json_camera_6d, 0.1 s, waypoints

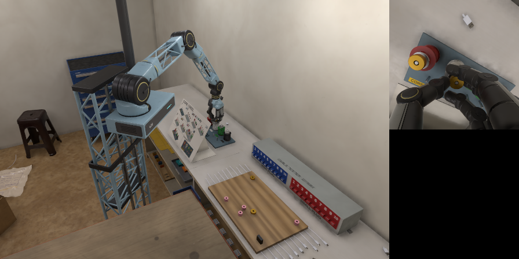R 158 -82 2096, 2 85 53, 80 30 -52, 23, tips 0 -19 174, 30 -7 171, 0 27 179, -30 -9 171. Base. Camera 1156, -2 -85 -53
{"arm": {"position": [0.158, -0.082, 2.096], "rotation": [0.604, -0.431, 0.670, 0.796, 0.303, -0.523], "gripper": 0.023, "thumb": [0.000, -0.019, 0.174], "index": [0.030, -0.007, 0.171], "middle": [0.000, 0.027, 0.179], "ring": [-0.030, -0.009, 0.171]}, "base": [0.000, 0.000, 0.000]}

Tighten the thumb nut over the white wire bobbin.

{"arm": {"position": [0.159, -0.081, 2.096], "rotation": [0.610, -0.428, 0.667, 0.792, 0.310, -0.525], "gripper": 0.009, "thumb": [0.000, -0.019, 0.173], "index": [0.030, -0.006, 0.171], "middle": [0.000, 0.026, 0.179], "ring": [-0.030, -0.008, 0.171]}, "base": [0.000, 0.000, 0.001]}
